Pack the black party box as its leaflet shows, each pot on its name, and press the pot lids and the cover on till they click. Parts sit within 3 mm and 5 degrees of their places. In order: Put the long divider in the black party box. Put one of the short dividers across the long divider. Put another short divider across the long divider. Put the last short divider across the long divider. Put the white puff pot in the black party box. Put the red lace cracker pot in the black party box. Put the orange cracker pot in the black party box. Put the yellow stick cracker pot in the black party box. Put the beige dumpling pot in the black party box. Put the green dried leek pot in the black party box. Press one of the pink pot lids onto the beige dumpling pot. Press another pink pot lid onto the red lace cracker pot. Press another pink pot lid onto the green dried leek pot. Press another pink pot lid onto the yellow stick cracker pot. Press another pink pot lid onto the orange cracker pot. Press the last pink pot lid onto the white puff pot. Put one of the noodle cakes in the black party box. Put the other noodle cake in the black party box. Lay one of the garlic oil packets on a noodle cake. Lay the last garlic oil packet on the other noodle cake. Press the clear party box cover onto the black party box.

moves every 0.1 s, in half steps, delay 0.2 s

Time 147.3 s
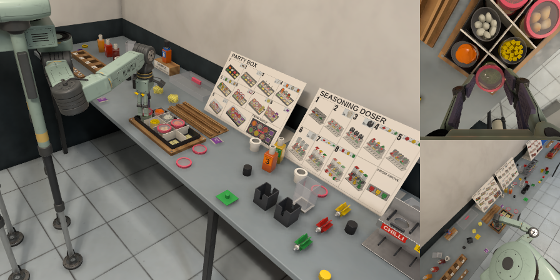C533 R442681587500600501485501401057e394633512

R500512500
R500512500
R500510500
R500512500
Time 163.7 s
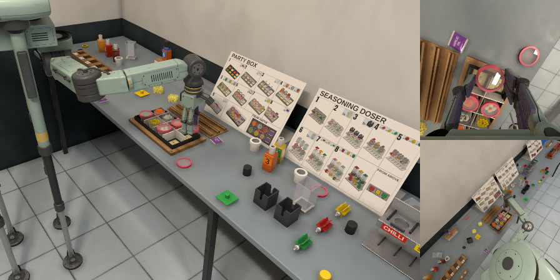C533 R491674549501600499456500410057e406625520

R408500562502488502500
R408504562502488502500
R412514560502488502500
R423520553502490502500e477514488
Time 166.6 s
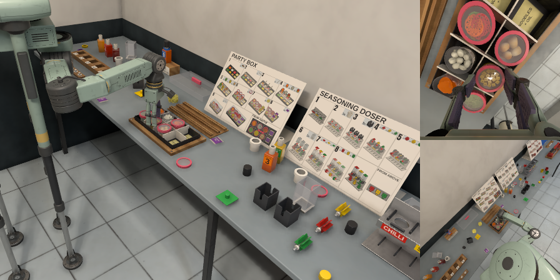C533 R454684574500600500472500404057e390630510

R500500500500500500510
R500500500500500500505
hold
hold
hold
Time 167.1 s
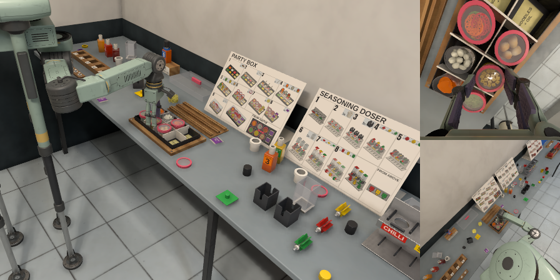C533 R454684574500600500472500404061e390630510

hold
R500480498
R505460492500500500507
R519454470500496500500
R535462443500492500500
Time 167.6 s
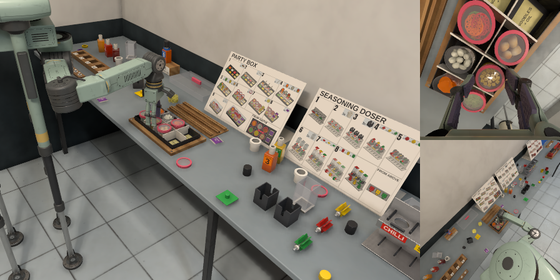C533 R454683574500600500472500404062e390629510

R547476422500488500500
R554490414500486500500
R556500411498486500500
R556504409498484500500
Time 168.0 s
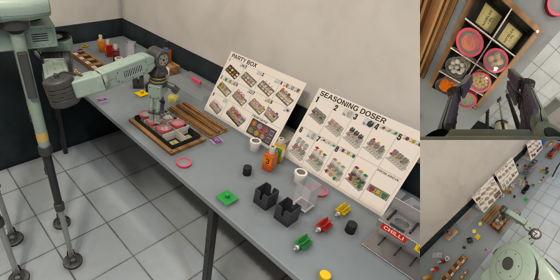C533 R460675564500600500477500403069e388626510

R554502410498484500500
R556502409498484500500
R556502411498484498500
R554502412498486498500
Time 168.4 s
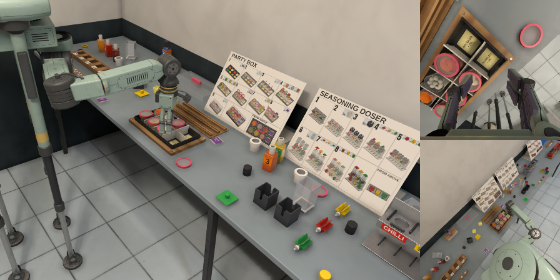C533 R471675545499600500488500401069e389627510

R550502418500488498500
R547502428500490498500
R537502445498492498500
R526500460
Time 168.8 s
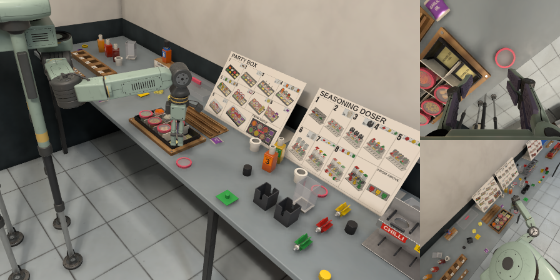C533 R482675527499600501498501400069e395627512

R514500479
hold
hold
hold
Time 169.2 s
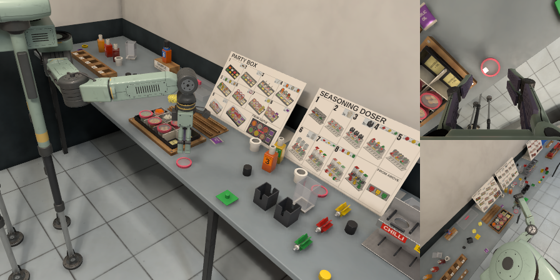C533 R488675518500600500502500400069e399627515

R500518500
R500536498
R498554498
R500558498
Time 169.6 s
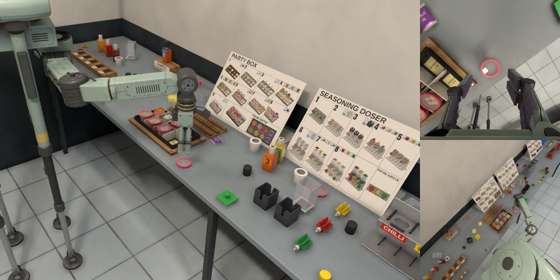C533 R488676518500600500502500400069e399627515

R500558500
R500550502e500532498
R500536500
R500528500
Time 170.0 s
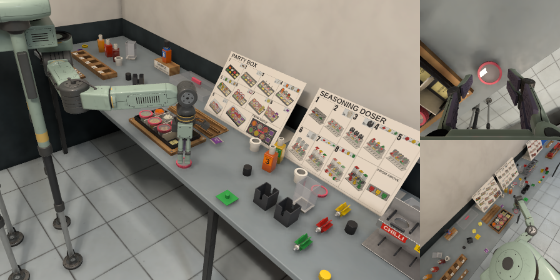C533 R488688518500600500502500400069e398633514

R500514500
hold
hold
R500500498500498500470
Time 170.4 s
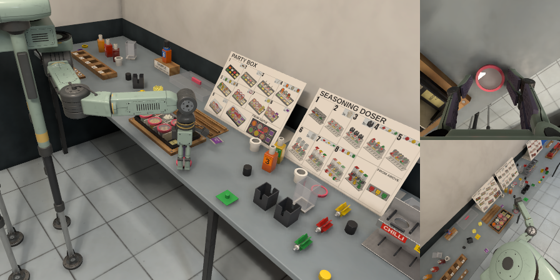C533 R488694518500600500502500400069e398637514

hold
R500500500
hold
hold
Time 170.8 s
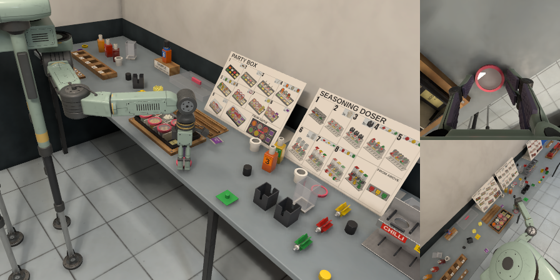C533 R488694518500600500503500400062e398637514

hold
hold
hold
R500478500
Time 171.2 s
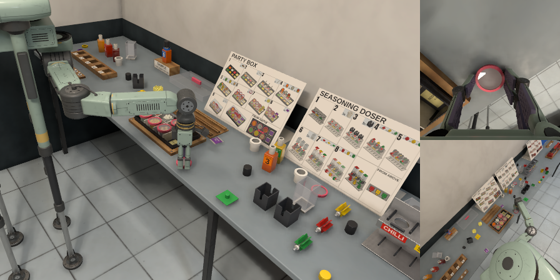C533 R488694518500600500503500400057e398637514

R500454500
R498426502
R495416510500498502500
R486426541500492500500
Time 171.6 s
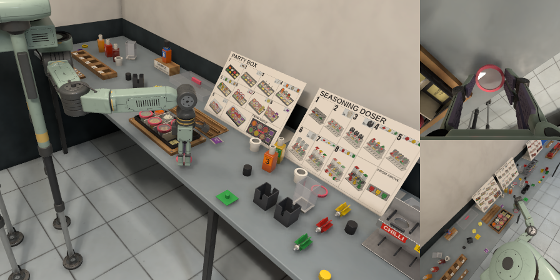C533 R488688518500600500502500400057e398634514

R475452574500486500500
R467476593500480502500
R463492601502476502500
R457502603502474502500
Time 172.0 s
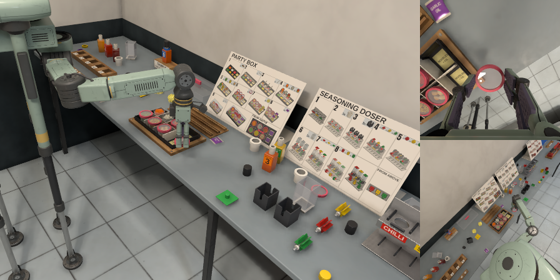C533 R484675528501600499509499400057e396627513

R451504598502474500500
R442504591502474500500e485514491
R430504586502472502500
R423502579502472502500
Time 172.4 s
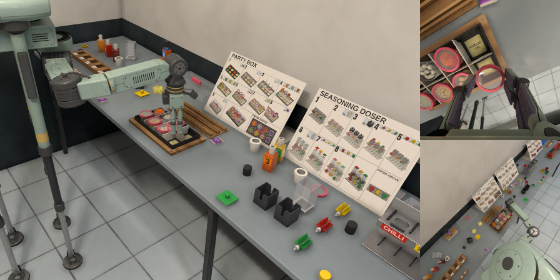C533 R475674549501600499527499404057e394626512

R417502573502474502500
R412502566502474502500
R408504560502476502500e465470491
R413504554502480502500e465466491
